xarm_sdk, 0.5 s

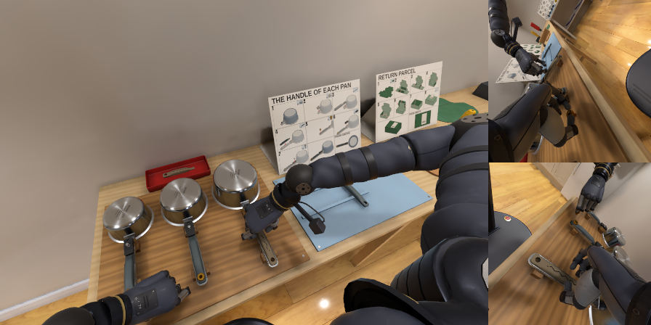R 347 -177 838, 7 -6 -100, 1 100 -6, 14, tips 17 26 106, 17 67 108, 7 43 74, -10 40 66, -21 39 60. L 295 88 822, 31 -7 -95, 1 100 -6, 5, tips 18 -32 107, 18 -59 108, 7 -45 63, -10 -43 56, -22 -42 51. Base. Head -23 46. Camera 124 -31 1403, 64 -27 -72, -39 -92 0
right.set_servo_cartesian([347.4, -176.6, 838.5, -176.4, 4.0, 179.5])
right.set_gripper_position(124)
right.move_thumb(17.0, 26.2, 106.2)
right.move_index(17.2, 67.3, 107.8)
right.move_middle(6.6, 43.2, 74.1)
right.move_ring(-9.6, 40.5, 66.4)
right.move_little(-21.2, 39.0, 59.5)
left.set_servo_cartesian([294.8, 88.1, 822.4, -176.1, 17.9, -179.6])
left.set_gripper_position(44)
left.move_thumb(17.8, -32.1, 107.1)
left.move_index(18.1, -59.5, 108.5)
left.move_middle(6.6, -44.7, 62.8)
left.move_ring(-10.0, -42.9, 56.0)
left.move_little(-21.7, -42.0, 51.0)
base.move(0.0, 0.0, 0.0)
head.move(-22.9, 45.8)

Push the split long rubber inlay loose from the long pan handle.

right.set_servo_cartesian([347.4, -176.7, 827.2, -176.4, 3.9, 179.5])
right.set_gripper_position(125)
right.move_thumb(17.0, 26.4, 106.0)
right.move_index(17.1, 67.9, 107.1)
right.move_middle(6.6, 43.2, 74.3)
right.move_ring(-9.7, 40.5, 66.6)
right.move_little(-20.8, 39.1, 59.1)
left.set_servo_cartesian([295.4, 88.3, 821.3, -176.2, 17.9, -179.7])
left.set_gripper_position(0)
left.move_thumb(18.1, -37.7, 104.0)
left.move_index(19.2, -53.4, 105.4)
left.move_middle(6.6, -44.7, 62.7)
left.move_ring(-10.3, -42.5, 56.3)
left.move_little(-21.3, -41.7, 51.2)
head.move(-23.0, 45.7)
